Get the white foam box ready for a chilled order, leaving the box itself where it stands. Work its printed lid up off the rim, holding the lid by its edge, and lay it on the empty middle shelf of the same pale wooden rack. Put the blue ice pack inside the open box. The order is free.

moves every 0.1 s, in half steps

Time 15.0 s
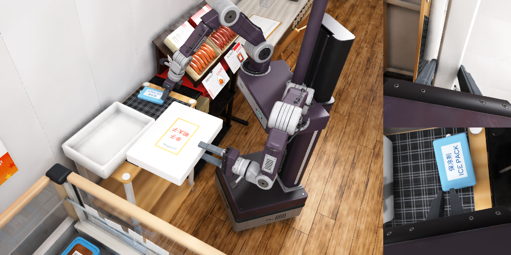C545 R474758562466593514538500592014e541652570 L516738462413500550500400500049e581675440

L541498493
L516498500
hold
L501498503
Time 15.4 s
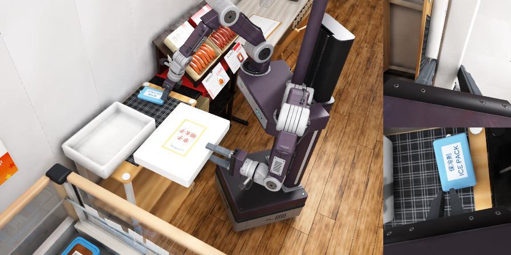C545 R474758562466593514538500592014e541652570 L521738460414501550499400500049e585675438

hold
hold
R503498504500500500540
R501498503500500500540
R501498503500500500540
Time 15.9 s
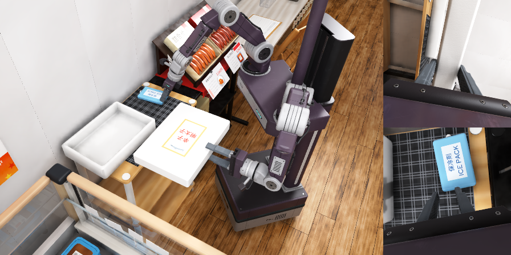C545 R474757562466593515538500592052e541652570 L521738460414501550499400500049e585675438

R502500501500500500540
R502500501500500500540
R502498501500500500540
R501498503499500502520
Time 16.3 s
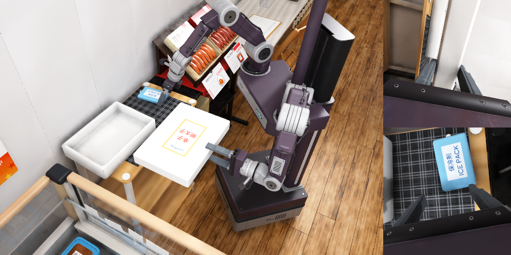C545 R474758562466593515538499592098e541652570 L521738460414501550499400500049e585675438

hold
hold
hold
R490498513503500504500
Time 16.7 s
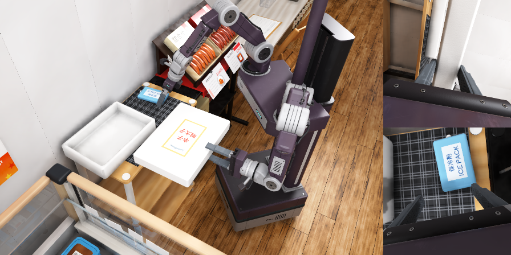C545 R474757562465593514538500592110e541651570 L521738460414501550499400500049e585675438

R474498531507502516500
R461498545510502524500
R459498546511500526500
R457498545511500525500
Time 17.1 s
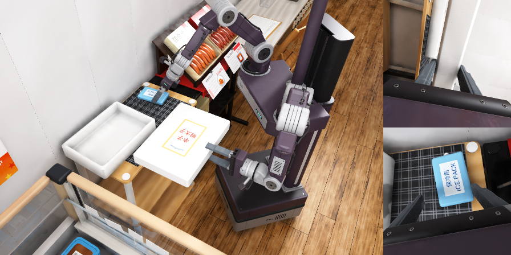C545 R466757570453586520539500592110e539652572 L521738460414501550499400500049e585675438

R458498543511500525500
R468508533507500520500
R483524518504500514500
R492532510
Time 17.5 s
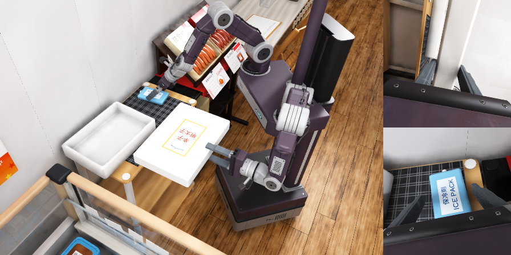C545 R459760576442578525539500592110e535656572 L521738461414501550499400500049e585675438

R498534503
R501524503
R502510501
hold
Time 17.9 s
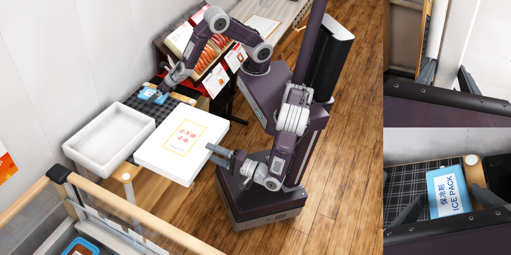C545 R459766576441577525539500592110e532660571 L521738460414501550499400500049e585675438

hold
hold
R501498503500500500460
R501498503500500500460
R502498501500500500460
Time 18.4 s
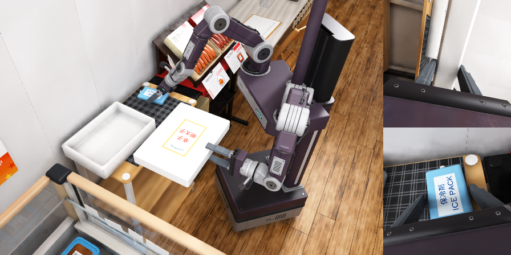C545 R459765576441577525539500592089e532660571 L521738460414501550499400500049e585675438

R502498501500500500460
R502498501500500500490
R502498501499500502490
R502486501499500502490
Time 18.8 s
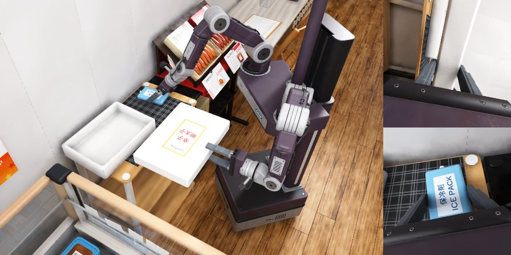C545 R459765576441577525539500592089e532660571 L521738460414501550499400500049e585675438

R501462503500500500500
R501438503
R502422501
R503422502
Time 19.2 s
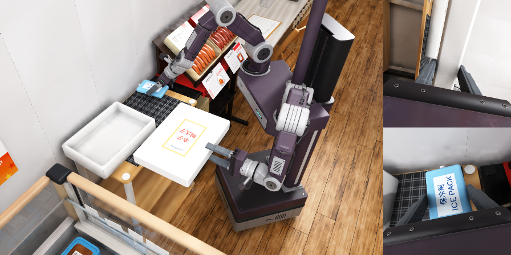C545 R459752576441577525539500592089e538653573 L521738461414500550500400500049e585675438

R502434501
R499456502
R499480502
hold
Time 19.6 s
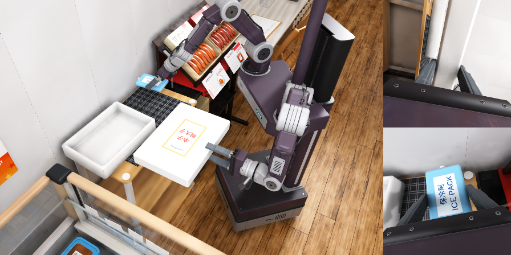C545 R459745576441577525539500592089e543648575 L521738460414501550499400500049e585675438

hold
hold
R486498472500488500500 L502522501
R470498438500476500500 L502548501
R460498416500468500500 L502560501
